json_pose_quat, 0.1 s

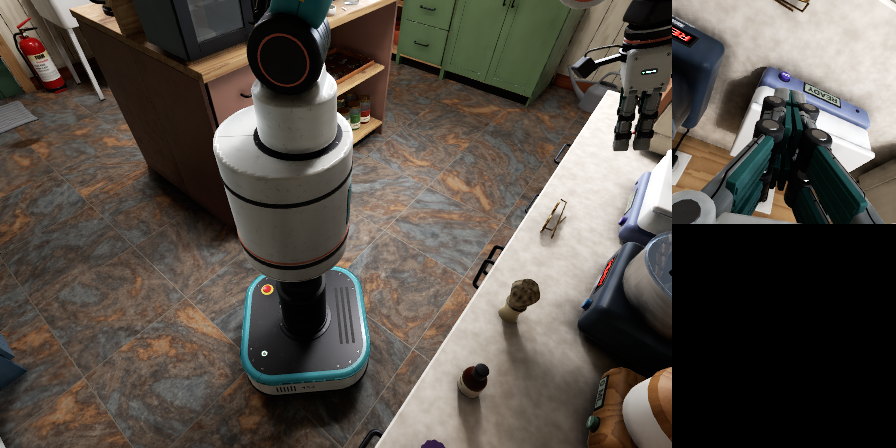R 612 -167 188, 27 -24 -93, 53 85 -7, 0. Camera 51 -638 539, 7 67 -74, 100 -9 1
{"arm": {"position": [0.612, -0.167, 0.188], "rotation": [0.168, 0.266, 0.946, -0.082], "gripper": 0.000}}

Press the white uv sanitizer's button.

{"arm": {"position": [0.622, -0.173, 0.182], "rotation": [0.170, 0.340, 0.922, -0.071]}}
